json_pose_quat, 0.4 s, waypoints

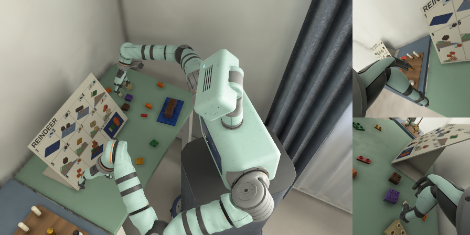R 326 -601 55, -6 5 -100, 82 57 -2, 29, tips 13 11 91, 13 68 92, 5 37 63. L 518 -56 229, 0 0 -100, -100 0 0, 81, tips 13 10 103, 18 -89 104, 3 -89 105. Base. Camera 394 503 1303, -18 -56 -81, -95 30 0
{"right": {"position": [0.326, -0.601, 0.055], "rotation": [0.039, -0.465, -0.884, -0.010], "gripper": 0.029, "thumb": [0.013, 0.011, 0.091], "index": [0.013, 0.068, 0.092], "middle": [0.005, 0.037, 0.063]}, "left": {"position": [0.518, -0.056, 0.229], "rotation": [0.000, -0.707, 0.707, 0.001], "gripper": 0.081, "thumb": [0.013, 0.010, 0.103], "index": [0.018, -0.089, 0.104], "middle": [0.003, -0.089, 0.105]}, "base": [0.000, 0.000, 0.000]}

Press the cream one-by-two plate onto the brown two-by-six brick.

{"right": {"position": [0.351, -0.623, 0.037], "rotation": [0.037, -0.571, -0.820, -0.011], "thumb": [0.013, 0.011, 0.090]}, "left": {"position": [0.517, -0.055, 0.229]}}
